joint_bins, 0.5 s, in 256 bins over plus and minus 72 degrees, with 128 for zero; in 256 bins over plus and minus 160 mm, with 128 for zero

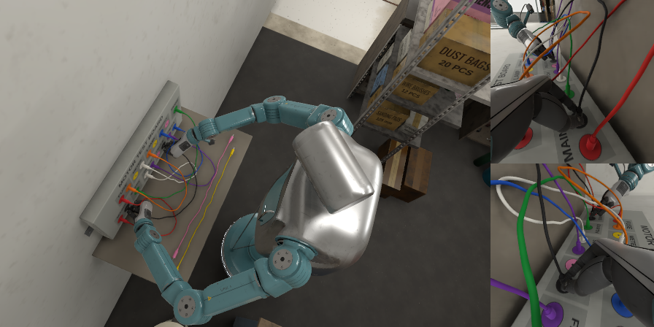R joints 46 26 -62 78 37 -27 -47, 602 -89 85, 74 -10 -66, 13 99 0, 0, tips 13 32 125, 17 49 125, 6 45 63. L joints 54 43 -76 76 98 -14 -99, 601 203 83, 77 3 -64, -4 100 0, 1, tips 15 -34 125, 17 -55 126, 6 -45 63. Torso joints 418. Base. Camera 225 421 1346, 3 -42 -91, -92 -37 14

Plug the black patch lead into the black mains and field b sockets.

128 128 128 128 127 128 128 0 126 118 134 126 139 134 128 127 130 128 128 128 128 128 128 129 0 128 128 128 128 128 128 128 128 128 128 128 128 128
